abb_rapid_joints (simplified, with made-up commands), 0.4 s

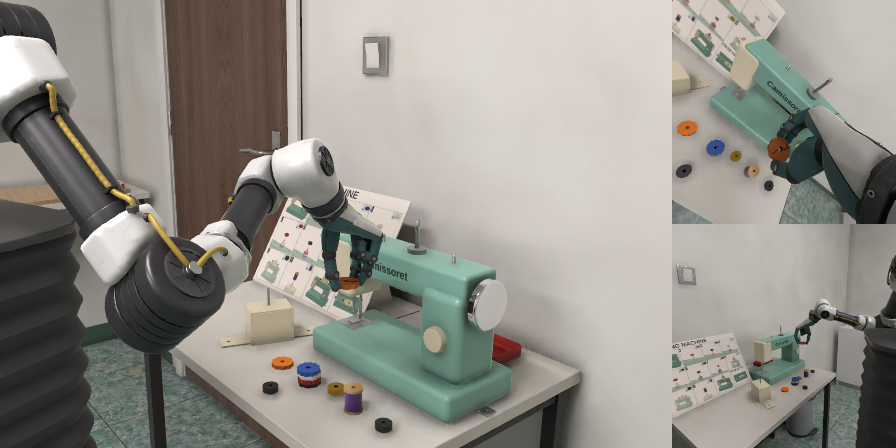R joints -3 42 118 24 -76 33, 432 -394 219, 0 0 -100, 97 -24 0, 34, tips 14 21 124, 24 71 125, 6 70 125, -10 43 56, -22 42 51. Torso joints 400. Base. Camera -429 -879 559, 84 49 -24, 51 -86 1
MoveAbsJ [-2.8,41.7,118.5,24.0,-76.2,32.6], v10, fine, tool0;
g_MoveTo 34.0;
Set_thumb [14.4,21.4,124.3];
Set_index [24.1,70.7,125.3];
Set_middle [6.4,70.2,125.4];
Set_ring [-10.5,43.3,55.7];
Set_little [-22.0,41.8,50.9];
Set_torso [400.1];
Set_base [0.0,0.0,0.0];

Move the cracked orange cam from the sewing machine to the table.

MoveAbsJ [-13.0,32.4,115.4,14.9,-64.8,28.0], v300, fine, tool0;
g_MoveTo 19.1;
Set_thumb [16.4,36.4,121.3];
Set_index [23.0,62.3,123.4];
Set_middle [6.2,62.7,123.3];
Set_ring [-10.7,43.7,55.4];
Set_little [-21.5,41.7,50.9];
Set_base [-0.1,0.2,0.0];
